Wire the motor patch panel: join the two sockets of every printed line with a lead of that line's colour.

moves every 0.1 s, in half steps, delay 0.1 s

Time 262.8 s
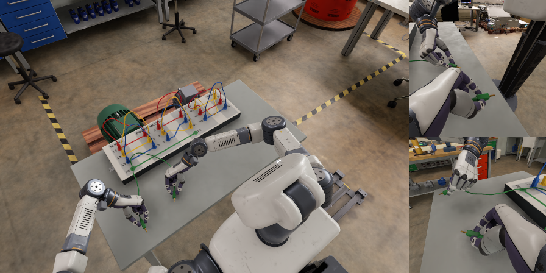C554 R473752359501577436400499498001t516535623i516558624m507544567r490540559l479540554e577704406 L445747324533577445414500448002t516465623i516441625m507455563r490457556l478458551e413698261

R503482502t502520492i504479491m500500497
Rt502521492m500501498r499501499l500501499
hold
hold
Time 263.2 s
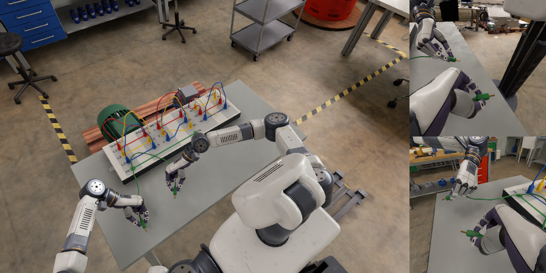C554 R474746359501577436400499498000t515536623i516558624m507544564r490541557l478541552e578701407 L445747324533577445414500448002t516465623i516441625m507455563r490457556l478458551e413698261

Rt502517494i503482493r500501499l500501499
Rt502514495i503485494m500500499
Rt501513496i502487495r500501499
Rt502511496i502488496
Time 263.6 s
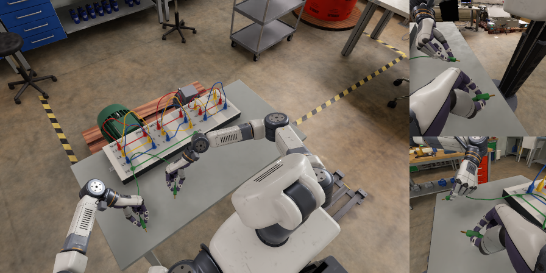C554 R474747359501577436400499498001t515536623i516558624m507545563r490542556l478542551e578701407 L445747324533577445414500448002t516465623i516441625m507455563r490457556l478458551e413698261

Ri501489496
Rt502510497
R500498503t501509497i501490496
R503492507504498501500 L499492504506500502500
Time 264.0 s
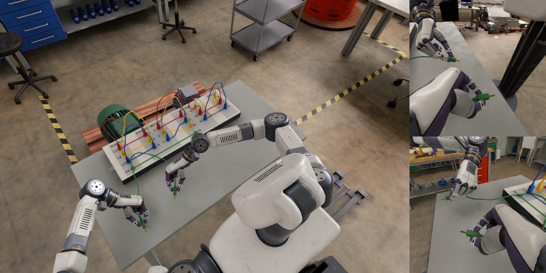C554 R474747359501577436400499498002t516535623i516559625m507545562r490543556l478542551e578701407 L445747324533577445414500448002t516465623i516441625m507455563r490457556l478458551e413698261

R506482512512496504500i502491497 L499482509511500505500
R510468520521494508500 L497468515516498512500
R515458528527490510500e514452515 L496458519521498515500t500491498i502510497
R518450533532490510500t501509497 L496450527526498516500
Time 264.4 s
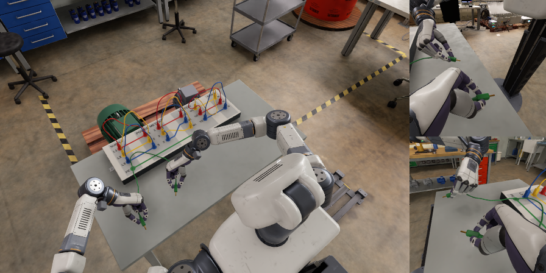C554 R475744362501580441400498496002t516535623i516559624m507545562r490543556l478542551e580697409 L444744326531580449414500448002t516465623i516441625m507455563r490457556l478458551e412696260

R520450534533490512500 L495450528527498517500
R520450534535488510500 L496448527529498518500
R520450537535488510500 L496448527529498518500
R520452537533488512500 L493452527529498518500
